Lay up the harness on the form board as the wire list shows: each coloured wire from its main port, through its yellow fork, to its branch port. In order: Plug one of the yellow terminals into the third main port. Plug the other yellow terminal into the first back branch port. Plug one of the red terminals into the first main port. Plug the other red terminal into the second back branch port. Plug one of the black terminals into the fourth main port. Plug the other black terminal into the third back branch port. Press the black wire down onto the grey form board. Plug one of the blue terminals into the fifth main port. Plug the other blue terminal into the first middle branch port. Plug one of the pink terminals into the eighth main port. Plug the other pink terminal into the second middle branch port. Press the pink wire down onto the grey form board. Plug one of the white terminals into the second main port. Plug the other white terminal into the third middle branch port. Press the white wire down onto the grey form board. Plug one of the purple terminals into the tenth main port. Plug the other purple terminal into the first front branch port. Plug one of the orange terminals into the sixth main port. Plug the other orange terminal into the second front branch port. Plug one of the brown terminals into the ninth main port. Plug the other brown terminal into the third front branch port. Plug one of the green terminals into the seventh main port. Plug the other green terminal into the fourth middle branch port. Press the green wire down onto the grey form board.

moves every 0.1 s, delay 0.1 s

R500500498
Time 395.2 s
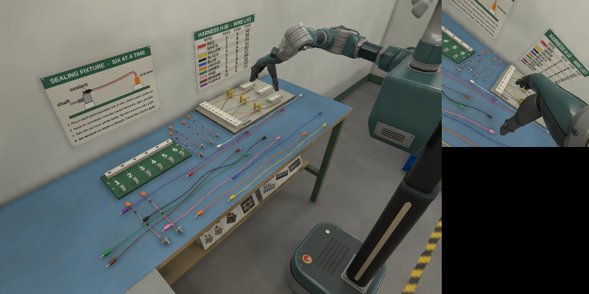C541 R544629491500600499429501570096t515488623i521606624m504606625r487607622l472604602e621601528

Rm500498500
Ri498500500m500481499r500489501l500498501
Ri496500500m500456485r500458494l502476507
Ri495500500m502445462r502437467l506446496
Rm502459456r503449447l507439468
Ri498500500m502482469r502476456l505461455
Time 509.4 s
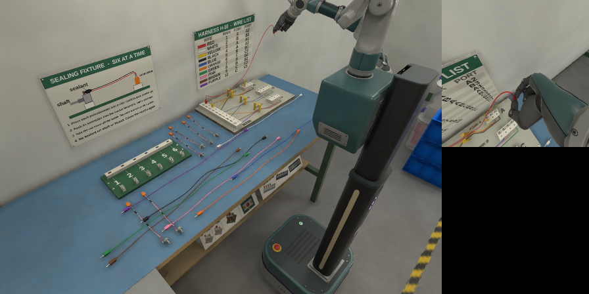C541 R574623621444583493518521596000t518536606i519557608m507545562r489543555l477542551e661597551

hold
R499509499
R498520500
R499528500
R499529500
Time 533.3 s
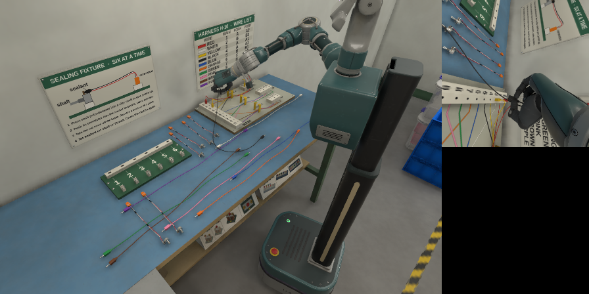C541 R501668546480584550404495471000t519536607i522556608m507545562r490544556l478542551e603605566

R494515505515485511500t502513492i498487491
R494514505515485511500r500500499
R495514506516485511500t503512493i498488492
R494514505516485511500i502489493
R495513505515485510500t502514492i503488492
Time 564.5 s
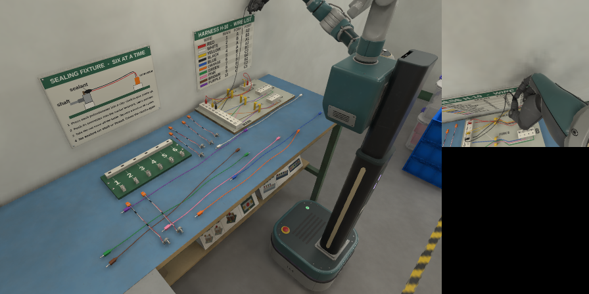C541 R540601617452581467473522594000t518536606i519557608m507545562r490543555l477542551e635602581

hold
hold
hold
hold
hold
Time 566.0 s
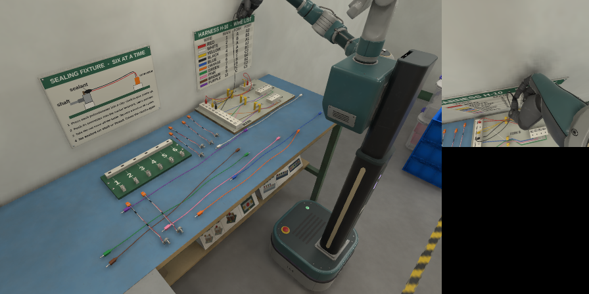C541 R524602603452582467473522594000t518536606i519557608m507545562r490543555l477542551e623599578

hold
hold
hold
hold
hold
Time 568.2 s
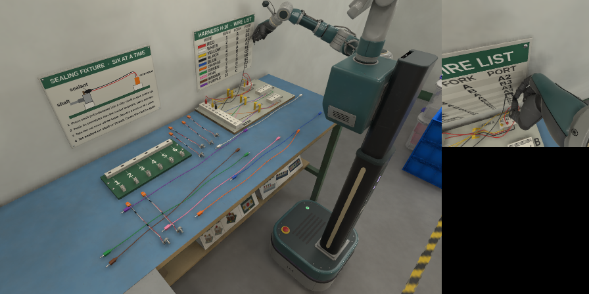C541 R551642629444580478484515598000t517536606i519556608m507545562r490543556l478542551e657626584

R522554517506511506500t501510495i502490494
R510552499507514507500m499500500
R496549477508516508500t501511494i502489493m500499501l501499501
R482541462508515508500r500499500
R476536459506512506500
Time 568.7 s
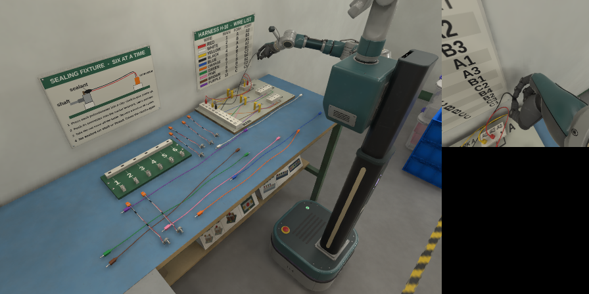C541 R556668630433574502505502600000t518536606i522556608m506545562r490544555l478542550e665639580

R479532469504508504500t502513493i499488492e482526493
R485531480502504502500e486519494
R491529489t502510495i499491494e490514495
R493525491
R496515494
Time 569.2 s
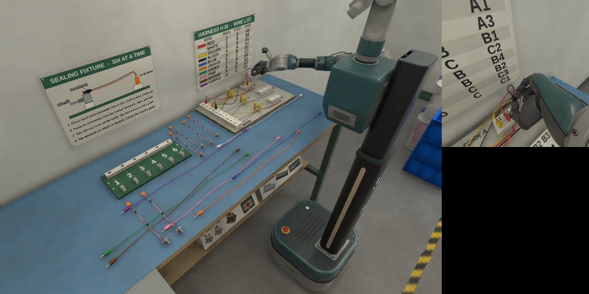C541 R547684619430571512515497599000t517536606i519556608m507545562r490543555l478542551e658650577

hold
R500500498
hold
hold
hold
hold
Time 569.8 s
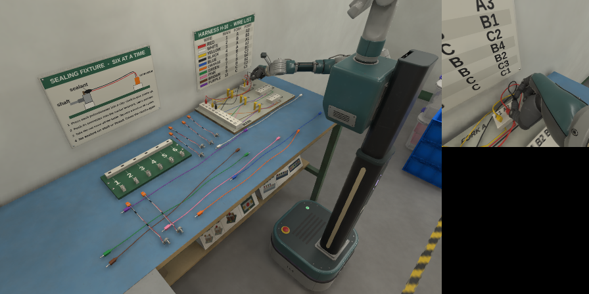C541 R547686618430571512515497599000t517536606i519556608m507545562r490543555l478542551e658650576

R499505500500501499500
R499510501500502499500
R499512501
R500508500
R500504499
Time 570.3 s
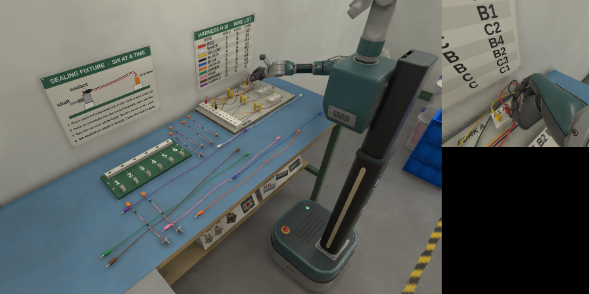C541 R546690619431571513517497599000t518536606i519556608m507545562r490543555l478542551e657652575

hold
hold
hold
hold
hold
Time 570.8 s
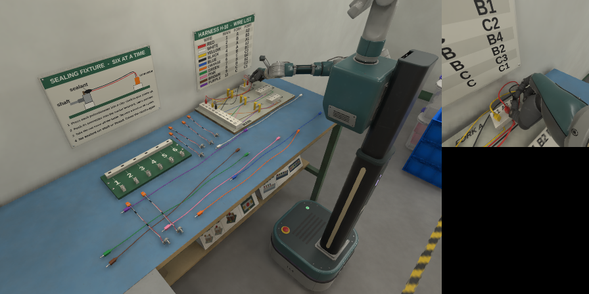C541 R546691619431571513517497599000t518536606i519556608m507545562r490543555l478542551e657653575

R500500500
hold
hold
hold
R500502499
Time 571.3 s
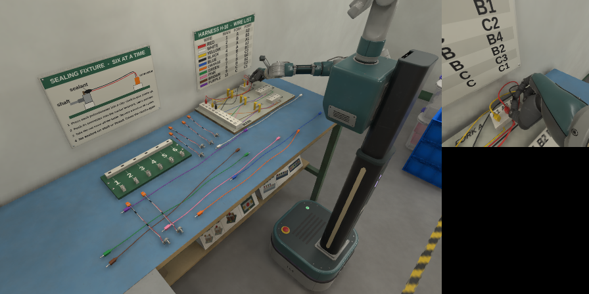C541 R546691619431571513517497599000t518536606i519556608m507545562r490543555l478542551e656653575

R500505499
R501507499t502512493i502489493
R501509499t502515492i502487492
R501509499t502517490i503485490
R500510499t502519488i504483488
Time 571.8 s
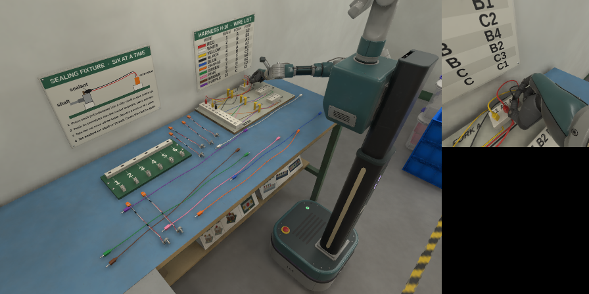C541 R547693619431571514517497599000t519536606i519556607m507545562r490543555l478542551e657654575

R500509499t502521487i504481487
Rt502522486i505480486
hold
hold
R499502499t500512494i502489494
R499500500t500500499i500499500
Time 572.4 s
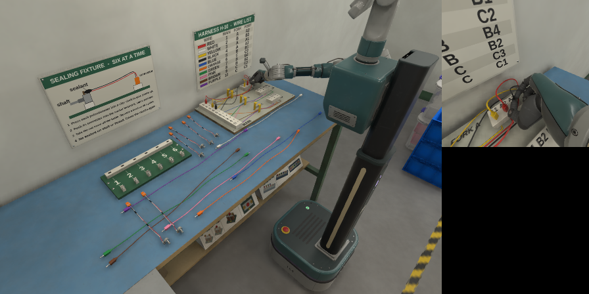C541 R547694619431571514517497599000t520536606i519556608m507545562r490543555l478542551e657654575

Rt500499500i500501500
R500498499t500498500i500502500
R504491498t500498500i499503500e506494503
R509484497t500497500i499503500e510490505
R512479497t500496501i499503500e513488505
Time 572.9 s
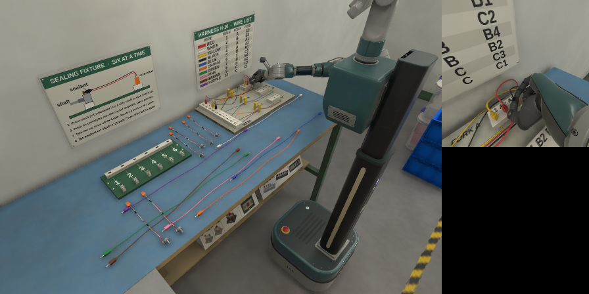C541 R548691619431571514517497599005t520533606i518559608m507545562r490543555l478542551e658652576

R512480496t499498500i499504500m500499504r500499502l500499501
R507487497t499500500i500503500m500498507r500498506l501498505
Rt499501500m500499509r500499504l500499504
R500499499501500500500t499501500r500499507l500499503
Rt499500500m500501505l500500502
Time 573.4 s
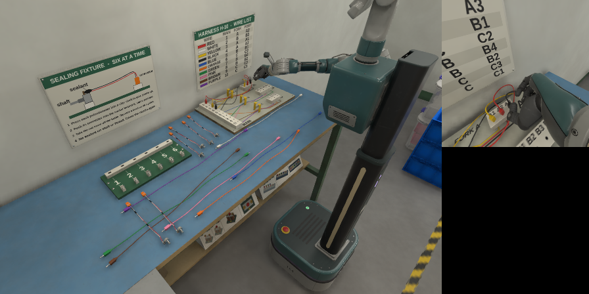C541 R551686618431571514517497599007t518531606i518563608m507543571r490541561l478540555e662650576

Rr500499505
Rr500500502l501500502
R500492498
R501479497r500500501l500500502
R500463493501498498500i500499500l500500502
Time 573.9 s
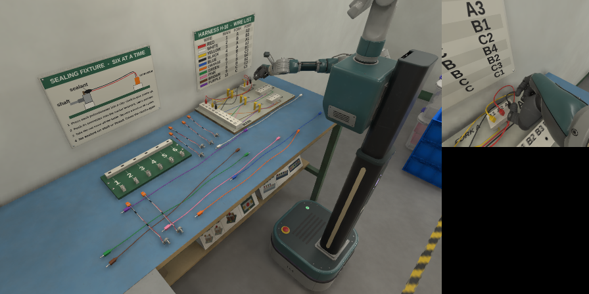C541 R551683618431571514517497599008t518531606i518563608m507544574r490541566l479539558e662649577

R497453486502494495500e498478509
R490457477503489490500e491477509
R482474471505485485500e482481508
R476491467506482482500
R474499467507481482500
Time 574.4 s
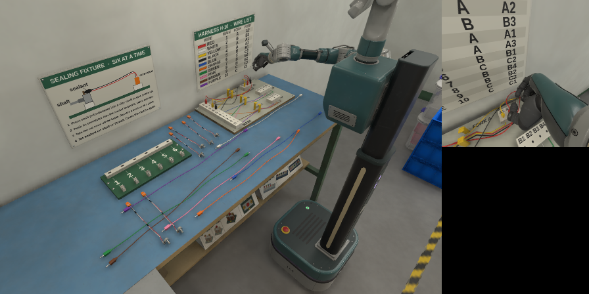C541 R546668607444583506496490599007t518531606i518562608m507544574r490540566l479539559e656639581

R475500467507480482500
R475500466507480481500
R475500467506480481500e465486500
R475500467506481482500e465484499
R475500467507481482500
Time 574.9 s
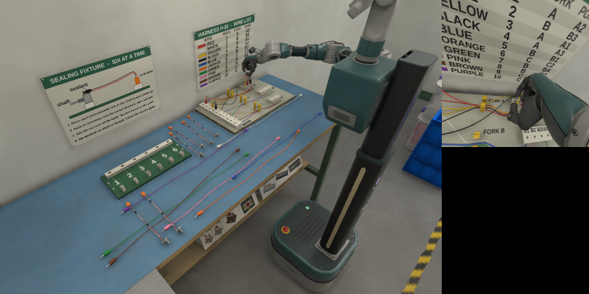C541 R534669591472596500458488590007t518531606i518562608m507544574r490540566l479539559e639633581

R475500466507481482500
R474502466506480481500
R475504466506481481500
R477514469506483484500
R482532475505486487500
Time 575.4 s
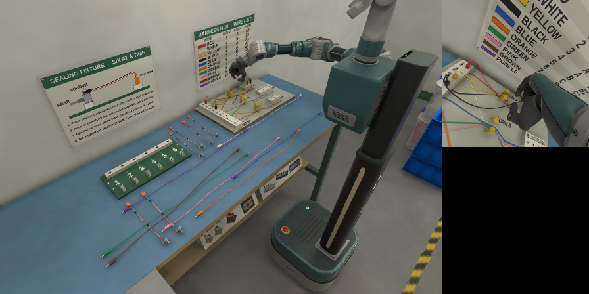C541 R522671575503600506429498570007t518531606i518562608m507544574r490540566l479539559e618628576

R489544483503490491500e481513488
R496543492e491516492
R500529497e498513496
R501514498
R500502499
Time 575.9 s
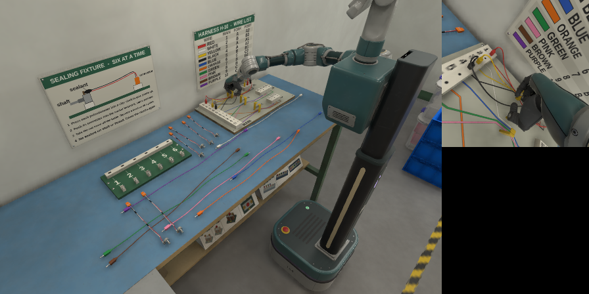C541 R520688572511599509423502563007t518531606i518562608m507544574r490540566l479539559e614634573

hold
hold
R501510498500495501500
R503520498499491501500
R504528498499489501500
R503526499499490502500
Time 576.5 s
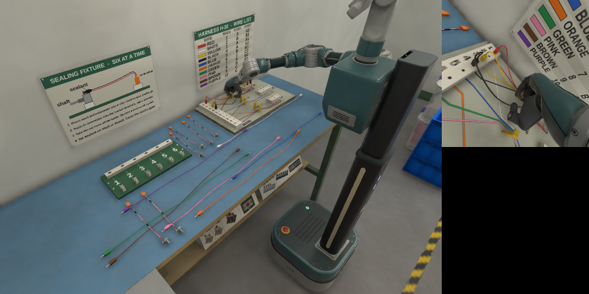C541 R520693571509599509418502557007t518531606i518562608m507544574r490540566l479539559e617637573

R502523498499493501500
R501516499
R500508498
hold
hold
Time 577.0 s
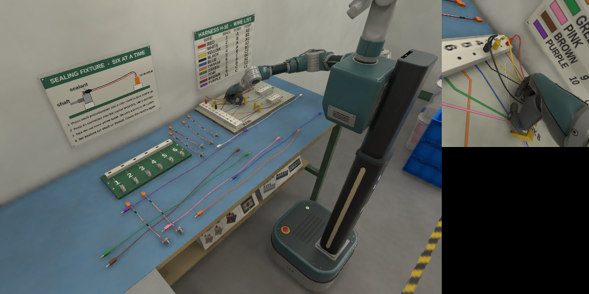C541 R521702571507599509414502550007t518531606i518562608m507544574r490540566l479539559e619641573

Rt500503500i500497500
Rt500505500i500495500
hold
Ri501495500
Rt500502500i501495500
Ri501495500
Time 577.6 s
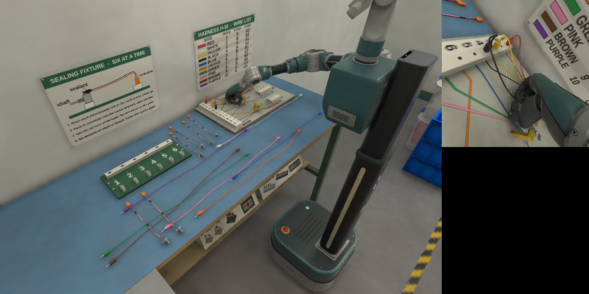C541 R521702571507599508414502550000t518536606i519556608m507544574r490540566l479539559e619641573

Rt500502500i501495500
Rt500503500i500495499
Ri500495499
R500500499t499505500
hold
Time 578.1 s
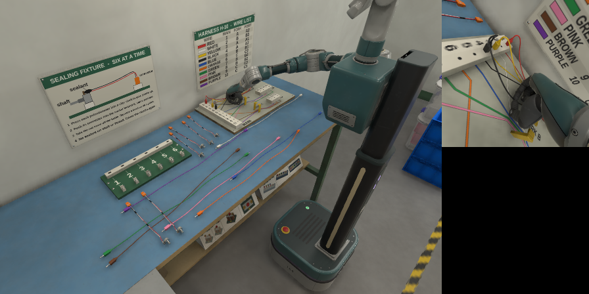C541 R521702571507599508414502550000t518538608i519551609m507544574r490540566l479539559e619641573

Rt500502498i501498498
Rt500504497i501495497m499500499r500500498l500500499
Rt501507495i502493495m500500497r500500497l500500497
Ri501492496l501500497
Ri500493496m500500497r500500497
Ri498495497m500500497r500500497l501501498
Rm500500497l500501498
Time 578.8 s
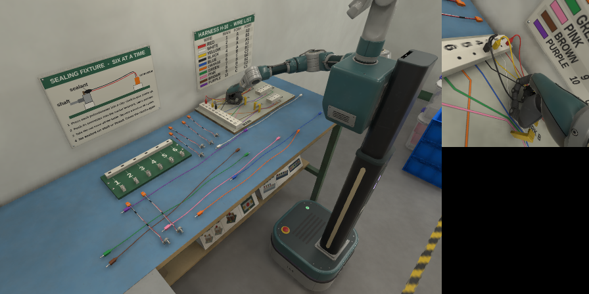C541 R521702571507599508414502551000t518539606i523548607m506544570r490540563l479540556e619641573

R500495499503501499500t500505498i498497498m500500497r500500497l500500498
R499487499507503496500t500503499i498498499m500500497l500500498e488488498
R498479499511504494500r500501498l500501498
R497476500512504493500t500504498i499497498l500501499
R496478501512505492500i500497498
